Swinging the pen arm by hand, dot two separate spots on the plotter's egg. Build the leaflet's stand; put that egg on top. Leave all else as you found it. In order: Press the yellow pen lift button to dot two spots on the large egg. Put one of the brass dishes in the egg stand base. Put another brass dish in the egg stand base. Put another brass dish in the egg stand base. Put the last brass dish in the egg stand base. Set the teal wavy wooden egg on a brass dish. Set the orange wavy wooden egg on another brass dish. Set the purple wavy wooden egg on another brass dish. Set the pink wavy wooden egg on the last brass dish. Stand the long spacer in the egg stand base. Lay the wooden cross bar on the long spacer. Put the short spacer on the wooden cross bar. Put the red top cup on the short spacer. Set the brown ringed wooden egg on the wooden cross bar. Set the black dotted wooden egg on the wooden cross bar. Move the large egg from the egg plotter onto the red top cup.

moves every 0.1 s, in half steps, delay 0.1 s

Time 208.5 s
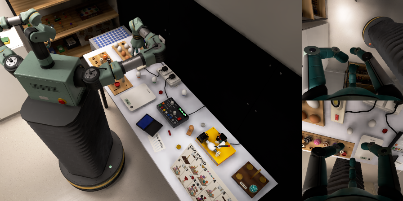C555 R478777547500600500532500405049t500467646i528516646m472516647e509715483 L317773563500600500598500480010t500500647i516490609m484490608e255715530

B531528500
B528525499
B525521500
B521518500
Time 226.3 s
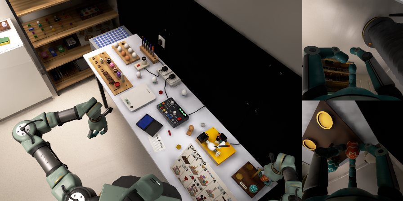C555 R660825347500600500580500440034t500474646i523512646m480511646e634734290 L436773391500600500598500480010t500500647i516490609m484490608e373715358

hold
hold
Rt500505498i495495497m502499499
Rt500502500i498498500m501500500
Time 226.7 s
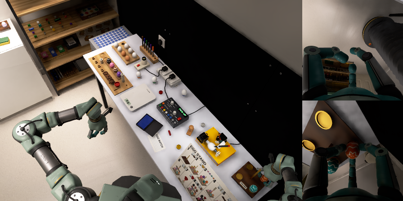C555 R660826347500600500580500440034t500474646i523512646m480511646e633735290 L435773391500600500598500480010t500500647i516490609m484490608e373715358

Rt500499500i501500500m499500500
R499496499t500498500i502501500m498501500
Rt500497500i503502500m497502500
Rt500496500i503502500m496502500
Ri503502500m496502500
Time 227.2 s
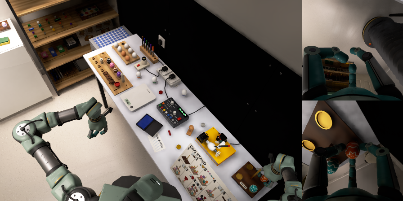C555 R660826347500600500580500440038t500471646i525513646m479512646e633735290 L435773391500600500598500480010t500500647i516490609m484490608e373715358

Rt500499500m495503500
Rt500499500m496503500
Ri501501500
hold
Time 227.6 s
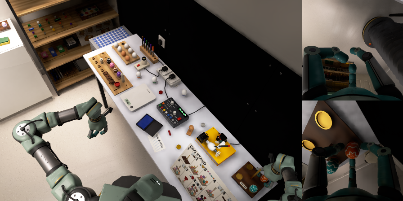C555 R660826347500600500580500440046t500468646i528515646m474515646e633735290 L436773391500600500598500480010t500500647i516490609m484490608e373715358

hold
R499492499
R499468499
R496438498
R490406501
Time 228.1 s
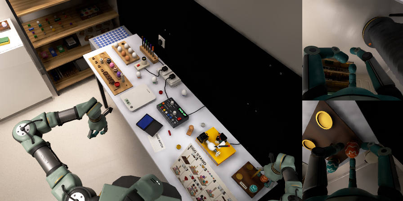C555 R660824348500600500580500440049t500468646i528516646m472516646e634734290 L436773391500600500598500480010t500500647i516490609m484490608e373715358

R480384505
R460368516
R440358523
R420356534e499452499
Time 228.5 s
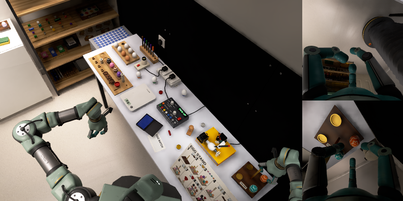C555 R657807349500600500580500441049t500468646i528516646m472516646e635729285 L436773391500600500598500480010t500500647i516490609m484490608e373715358

R405360539
R389370546
R378382551
R366394556
